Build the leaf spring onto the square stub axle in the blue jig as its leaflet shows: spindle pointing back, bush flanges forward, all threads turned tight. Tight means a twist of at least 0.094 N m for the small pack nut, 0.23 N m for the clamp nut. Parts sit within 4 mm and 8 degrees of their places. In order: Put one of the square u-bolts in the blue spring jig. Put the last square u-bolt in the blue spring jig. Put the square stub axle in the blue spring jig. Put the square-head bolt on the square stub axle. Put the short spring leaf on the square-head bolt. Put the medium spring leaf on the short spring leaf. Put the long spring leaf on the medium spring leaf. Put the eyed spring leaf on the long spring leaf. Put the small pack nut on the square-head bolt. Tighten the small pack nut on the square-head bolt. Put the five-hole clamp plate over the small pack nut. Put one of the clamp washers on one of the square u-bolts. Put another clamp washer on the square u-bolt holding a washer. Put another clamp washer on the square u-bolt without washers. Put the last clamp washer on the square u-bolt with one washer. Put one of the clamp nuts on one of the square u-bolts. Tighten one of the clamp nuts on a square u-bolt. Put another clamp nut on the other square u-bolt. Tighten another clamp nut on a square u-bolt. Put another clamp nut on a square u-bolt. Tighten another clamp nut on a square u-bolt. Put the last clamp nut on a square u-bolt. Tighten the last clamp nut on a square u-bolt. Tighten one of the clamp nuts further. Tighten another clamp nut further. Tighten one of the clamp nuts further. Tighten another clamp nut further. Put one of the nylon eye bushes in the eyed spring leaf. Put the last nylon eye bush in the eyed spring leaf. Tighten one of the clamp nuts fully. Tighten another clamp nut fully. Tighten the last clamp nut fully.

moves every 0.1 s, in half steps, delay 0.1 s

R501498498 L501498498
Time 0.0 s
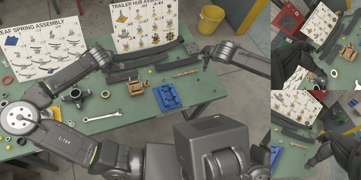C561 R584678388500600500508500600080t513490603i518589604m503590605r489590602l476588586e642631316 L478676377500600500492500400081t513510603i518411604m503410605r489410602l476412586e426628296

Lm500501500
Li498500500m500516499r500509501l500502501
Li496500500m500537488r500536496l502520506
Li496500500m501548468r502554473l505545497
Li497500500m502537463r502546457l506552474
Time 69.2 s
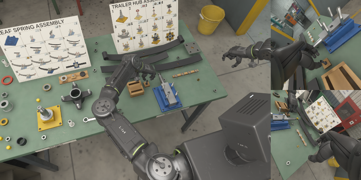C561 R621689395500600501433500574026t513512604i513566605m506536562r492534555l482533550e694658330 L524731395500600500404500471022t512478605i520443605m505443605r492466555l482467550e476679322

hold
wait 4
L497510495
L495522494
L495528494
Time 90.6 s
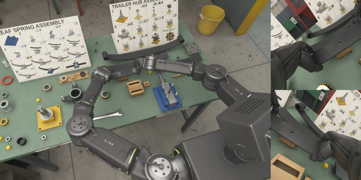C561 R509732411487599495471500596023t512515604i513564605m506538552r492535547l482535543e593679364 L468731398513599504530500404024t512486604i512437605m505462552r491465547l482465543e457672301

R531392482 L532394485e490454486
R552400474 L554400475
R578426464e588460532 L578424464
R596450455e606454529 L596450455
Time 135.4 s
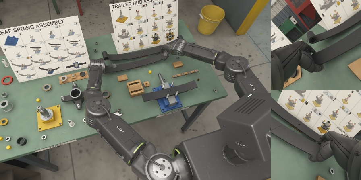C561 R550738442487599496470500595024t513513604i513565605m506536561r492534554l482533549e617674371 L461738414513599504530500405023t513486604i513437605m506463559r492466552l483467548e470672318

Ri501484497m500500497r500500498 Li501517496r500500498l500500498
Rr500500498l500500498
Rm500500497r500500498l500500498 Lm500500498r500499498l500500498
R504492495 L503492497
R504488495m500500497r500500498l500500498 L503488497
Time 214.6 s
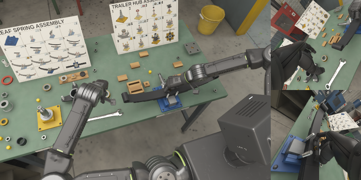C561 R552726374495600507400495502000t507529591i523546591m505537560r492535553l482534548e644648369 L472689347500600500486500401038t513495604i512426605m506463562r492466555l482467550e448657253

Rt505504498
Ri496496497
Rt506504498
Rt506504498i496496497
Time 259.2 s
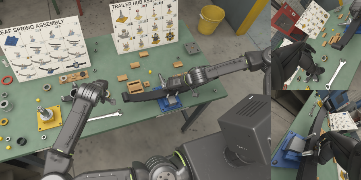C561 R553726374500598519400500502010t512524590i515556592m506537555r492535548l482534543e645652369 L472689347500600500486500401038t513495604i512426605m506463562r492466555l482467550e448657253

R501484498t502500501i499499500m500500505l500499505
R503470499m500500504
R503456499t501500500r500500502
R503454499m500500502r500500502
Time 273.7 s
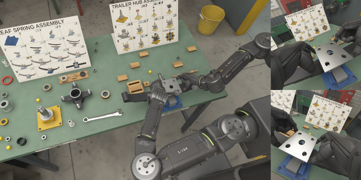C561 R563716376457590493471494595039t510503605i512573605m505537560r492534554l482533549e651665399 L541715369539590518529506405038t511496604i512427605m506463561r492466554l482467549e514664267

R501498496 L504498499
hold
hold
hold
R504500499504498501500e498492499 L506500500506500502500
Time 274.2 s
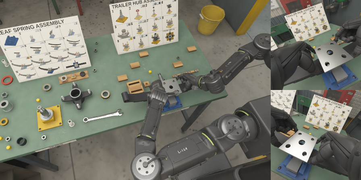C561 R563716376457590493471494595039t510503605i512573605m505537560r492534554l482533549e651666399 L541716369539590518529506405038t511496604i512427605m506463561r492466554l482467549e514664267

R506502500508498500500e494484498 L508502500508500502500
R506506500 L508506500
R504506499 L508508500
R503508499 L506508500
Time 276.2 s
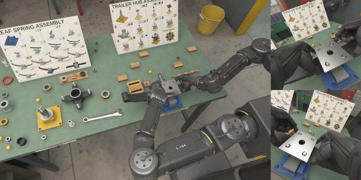C561 R564721377459591490470497595039t510503605i512573605m505537560r492534554l482533549e653673399 L541721371539591515530503405038t511496604i512427605m506463561r492466554l482467549e513664271

L504498499
hold
hold
R503502497498500499500 L504502499498500499500
R503508497496500499500 L504506499496500499500
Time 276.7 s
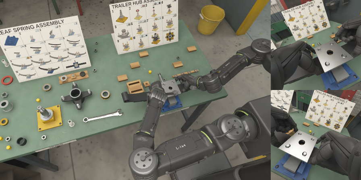C561 R563721378459591490470497596039t510503605i512573605m505537560r492534554l482533549e653674399 L541721371539591515530503405038t511496604i512427605m506463561r492466554l482467549e513664271

R501512498494498500500 L504510499494500498500
R501514498494498500500 L504512499494500498500
R503514499 L504514499
R503514497498500499500e503520497 L505514497
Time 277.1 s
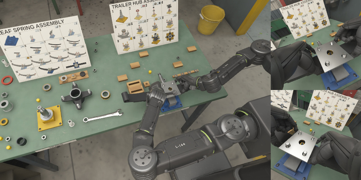C561 R563723377460591487470501595039t510503605i512573605m505537560r492534554l482533549e653675399 L541723370540591512530499405038t511496604i512427605m506463561r492466554l482467549e512664272

R503510497e501518496 L505510497
R503508497i501500500 L504506499t502499500
R508504500t502499500i501501500m500500501 L499502497t502500500i501499500
R514500502t502498500i501504500r500500501e506486506 L491500495t502502500i501496500m500500501r500500501l500500501
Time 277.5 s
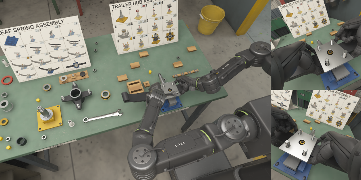C561 R564725377460591486470501595039t510503605i512573605m505537560r492534554l482533549e654678399 L541726370541591512530499405038t511496604i512427605m506463561r492466554l482467549e512664273

R520496504t502497500i501505500m500500502l500500501e510478509 L487496494t502504500i500495500
R522492505e511468512 L485492493i500495500
R517486505e506470508 L487484494
R513480504e502464507 L491480495
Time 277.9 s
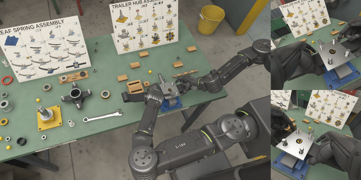C561 R566725378460591486470501595044t513501605i513578605m505537562r492534555l482533550e655675400 L539725369541591512530499405044t513499604i513422606m506463562r492466555l482467550e512664272

R510480501e502464507 L495480496
R506484500e499470504 L497486497
Re497480501
L501496498
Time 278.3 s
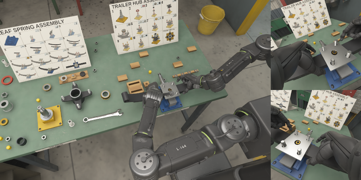C561 R568722378460590486470501595045t513500605i513578605m505537562r492534555l482533550e656669401 L537722369541591512530499405045t513500604i513421606m506463562r492466555l482467550e513664270

hold
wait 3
R504498499 L504498499
R506498502 L506498502
hold
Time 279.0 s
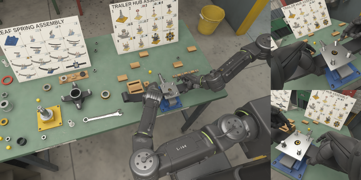C561 R568722378460591486470501595045t513500605i513578605m505537562r492534555l482533550e656668401 L537722369541591512530499405045t513500604i513421606m506463562r492466555l482467550e513664270

hold
L503498499
hold
hold
R503488499e499484502
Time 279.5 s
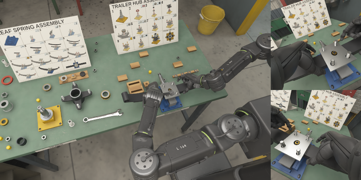C561 R568722379460591486470501595045t513500605i513578605m505537562r492534555l482533550e656668401 L538722369541591512530499405045t513500604i513421606m506463562r492466555l482467550e513664270

R503476499e496468501
R503466499e494454500
R503464499e494448498
R503474497e496460499
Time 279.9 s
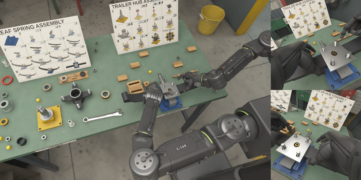C561 R568718379460591486470501595045t513500605i513578605m505537562r492534555l482533550e656664401 L538722369541591512530499405045t513500604i513421606m506463562r492466555l482467550e513664270

Re498478499
hold
hold
hold
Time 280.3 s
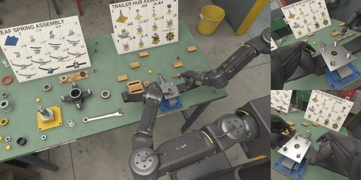C561 R568716379460591486470501595045t513500605i513578605m505537562r492534555l482533550e655658401 L538722369541591512530499405045t513500604i513421606m506463562r492466555l482467550e513663270

hold
Rt500499500i500502500
Rt500495500i500505500
Rt500492499i500508499
Rt500491498i500508498
hold
Rt500496499i500503499
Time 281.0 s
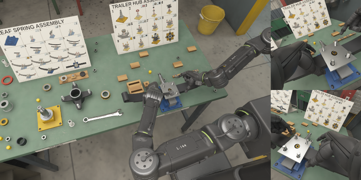C561 R568716379460591486470501595057t513492604i513587604m505537562r492534555l482533550e655658401 L538722369541591512530499405045t513500604i513421606m506463562r492466555l482467550e513663270

hold
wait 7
R501500503502498501500t500503501i500498501 L503494499
R502502513504486499500t500509500i500490498 L501478503
R502504528509472497500t500513496i500483490 L500456506500502500500e501506496
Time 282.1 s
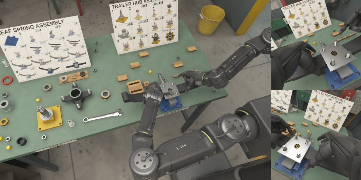C561 R568716379460591486470501595061t513489603i513589604m505537562r492534555l482533550e655659401 L538722369541591512530499405045t513500604i513421606m506463562r492466555l482467550e513663270

R503504539512462495500t500514490i500485489 L498440514499510510500
R501504542512456495500t500512487i501489489e534482511 L496432520498520518500
R501504542512456495500t500510490i501490495e534482511 L496430526498526527500
R501504542513456498500t501511495i501491498e525478506 L495430530499530529500
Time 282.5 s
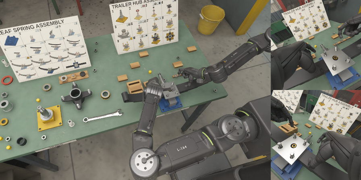C561 R568717385465592484451497587034t513506596i513570594m505537562r492534555l482533550e661657403 L537713371537593510525500403045t513500604i513421606m506463562r492466555l482467550e513664271

R502504540513456498500t500501500i500500499m500500499e525482506 L495430530499530531500
R502506540514456496500t500502499i500498500m499500500e518482504 L493432529499530531500
R500504540514458496500t500503499m499500500e510480501 L492432531499530531500
R500508540512458495500m500500501e503472497 L494436532499530531500
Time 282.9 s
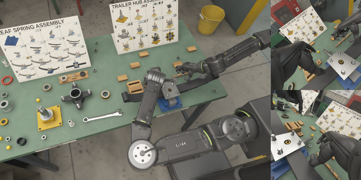C561 R568718392472595483429492570025t513513592i513564591m505537562r492534555l482533550e665653404 L534701376520598503507502400045t513500604i513421606m506463562r492466555l482467550e510662279

R502510540512458495500t500500499m501500500e497474495 L495442528497528529500
R503512539512456495500t500499500m501500499r500500499l501500499e497486497 L495450523499524525500
R501514536514456496500t500501500m500500499r500500501l501500500e494498498 L498466514
R500518534513456498500t500499500i500499499r500500499e494512500 L500484506
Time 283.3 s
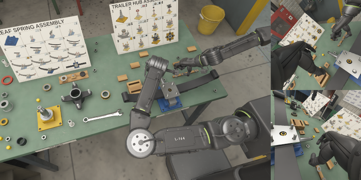C561 R568720399480597484413490548021t513515590i514562592m505537562r492534555l482533550e666649404 L532691382503600500489500401045t513500604i513421606m506463562r492466555l482467550e508658287

R501522532513456498500t500499500i500499500l500500499e495530503 L502494501499502502500
R499526529513456498500t500502500m500500501r499500500l500500501e498554506 L503498499
R500530525514456496500t500502500m500499500l499500500
R502534521514456496500m500500499r499500500l500500499
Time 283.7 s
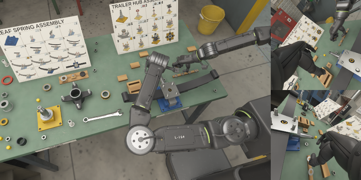C561 R568724405485598487404489526021t513515590i514561591m505537562r492534555l482533549e665653404 L532689383501600500486500401045t513500604i513421606m506463562r492466555l482467550e508658289

R503536516514456496500m500500501r500500501l501500500
R502538513515456498500m500500501l501500500
R502540507516456497500m500500501
R501540504514458496500
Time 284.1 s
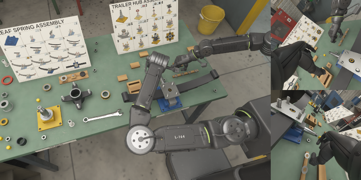C561 R568731409492599492400491495019t513517590i514561592m505536562r491534556l482533550e665667404 L532689383500600500486500401045t513500604i513421606m506463562r492466555l482467550e508658289

R501538503511464497500
R502534501509474499500
R503524499
R503514499
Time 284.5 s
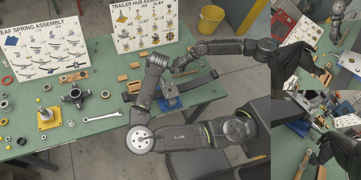C561 R568738410495600497404494473019t513517590i514561592m505536563r491534556l482533550e661676402 L532689383501600500486500401045t513500604i513421606m506463562r492466555l482467550e508658289

hold
R503500499
hold
hold
R505510497500498500500
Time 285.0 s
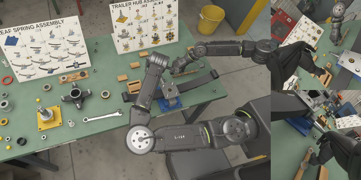C561 R568740410495600498405495471019t513517590i514561592m505536563r491534556l482533550e661678401 L532689383501600500486500401045t513500604i513421606m506463562r492466555l482467550e508658289

R505522497
R505528497
R505524497
R505514497
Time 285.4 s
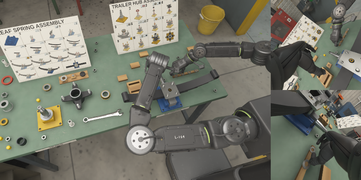C561 R568743410495600498405495470019t513517590i514561592m505536563r491534556l482533550e660680401 L532689383501600500486500401045t513500604i513421606m506463562r492466555l482467550e508658289

hold
hold
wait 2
R503500499
R503502499
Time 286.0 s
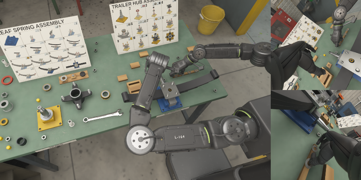C561 R568745410495600498405495470019t513517590i514561592m505536563r491534556l482533550e661681400 L532689383501600500486500401045t513500604i513421606m506463562r492466555l482467550e508658289

hold
R501502498
R503502499
R503502499t501503500i501497500
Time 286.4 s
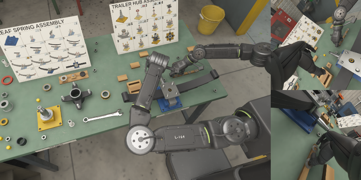C561 R568745410495600498405495470019t513517590i514561592m505536563r491534556l482533550e660681400 L532689383501600500486500401045t513500604i513421606m506463562r492466555l482467550e508658289

Rt501505500i501495500
hold
Ri500495500
Ri500495500
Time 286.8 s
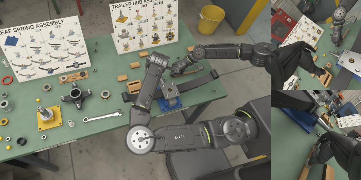C561 R568745410495600498405495470013t514521590i515556592m505536563r491534556l482533550e660681400 L532689383501600500486500401045t513500604i513421606m506463562r492466555l482467550e508658289

Rt500502501i500495500
Rt501503501i501495500
Rt501504500
Rt500501500i500498499r500500499
Rt501503498i501496497m500500498r500500498l500500498
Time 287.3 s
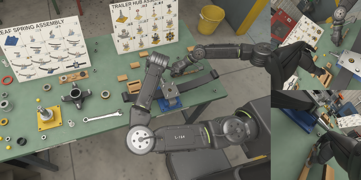C561 R568745410495600498405495470009t514522591i515552592m505536562r491534556l482533550e660681400 L532689383501600500486500401045t513500604i513421606m506463562r492466555l482467550e508658289

Rt500503498m500500497
R503500499r500500497
Rt500502499m500500497l501500498
R503500499
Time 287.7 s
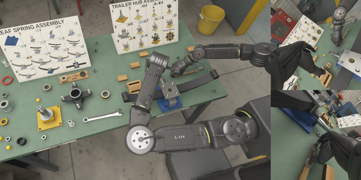C561 R568745410495600498405495470009t515523590i515553592m505536560r491534554l482533548e660682400 L532689383501600500486500401045t513500604i513421606m506463562r492466555l482467550e508658289

R503502499t500503499i501494498m500500497r500500498l501500498
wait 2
R503496499m500500497r500500498l500500498
R503492499
R503484499
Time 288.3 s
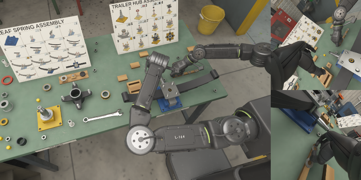C561 R568745410495600498405495470008t515524590i516553592m505537555r492533550l482533545e660681400 L532689383501600500486500401045t513500604i513421606m506463562r492466555l482467550e508658289

R503480497i500494497m500501498r500501498l500501499
R503478497
R503482499
R502486501
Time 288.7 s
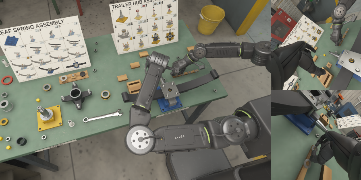C561 R568742410495600498405495470009t515523591i515553592m505537553r492534548l482534544e661680401 L532689383501600500486500401045t513500604i513421606m506463562r492466555l482467550e508658289

hold
hold
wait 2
R503476497
R500450492501500498500
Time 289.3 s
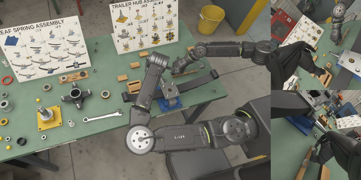C561 R568741410495600498405495470009t515523591i515553592m505538553r492534548l482534544e661679401 L532689383501600500486500401045t513500604i513421606m506463562r492466555l482467550e508658289

R491426474
R482414452499500497500e487440507
R470418423499500497500e477434501
R462428406499500497500e466434494
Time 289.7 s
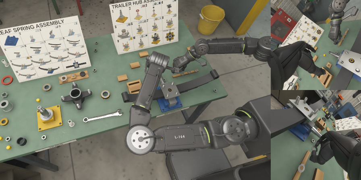C561 R567733408496600499405496470009t515523591i515553592m505538553r492534548l482534544e661672403 L532689383501600500486500401045t513500604i513421606m506463562r492466555l482467550e508657289

R460440399499500497500
R462450406499500497500e457464484
R472466424499500497500e464490487
R480480445e474512488 Le499504504
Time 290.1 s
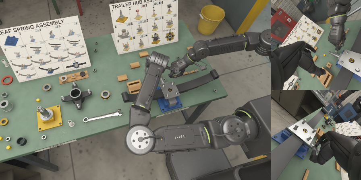C561 R559719390498600498405497470009t515523591i515553592m505538553r492534548l482534544e655661401 L532689383501600500486500401045t513500604i513421606m506463562r492466555l482467550e508657289

R489492467498500499500t498503498r500501499l500501499e483524493
R497500482e495524496
Re499524497
R503502499
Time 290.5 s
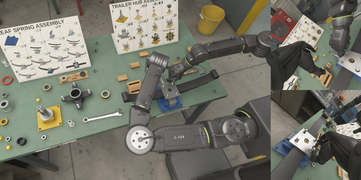C561 R556717383499600497405498470009t514523591i515553592m505538553r492535547l482535543e652663400 L532689383501600500486500401045t513500604i513421606m506463562r492466555l482467550e508658289

hold
hold
hold
hold
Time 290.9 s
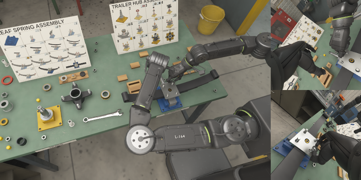C561 R556718383499600497405498470009t513524591i515553592m505538553r492535547l482535543e652665400 L532689383501600500486500401045t513500604i513421606m506463562r492466555l482467550e508657289

R503502497
R503504497e499516497
R503506497e497522497
R503508499e495524496
R503512499e497520497
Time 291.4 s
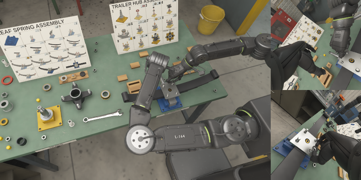C561 R556718383499600497405498470009t513524591i515553592m505538553r492535547l482535543e652667400 L532689383501600500486500401045t513500604i513421606m506463562r492466555l482467550e508656289

R503516499e497516497
R503518497e495518496
R503518497e497524495
R503516497e497526495
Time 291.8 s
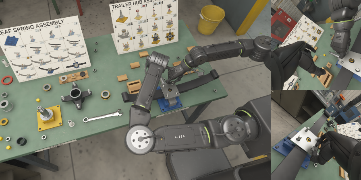C561 R556721383499600497405498470009t513524591i515553592m505538553r492535547l482535543e652670399 L532689383501600500486500401045t513500604i513421606m506463562r492466555l482467550e508657289

R504512499e497524495
R504508499e495518496
R503504499t500502498i501496498r500501500e497510497
Rt500501499i500498499e497508497
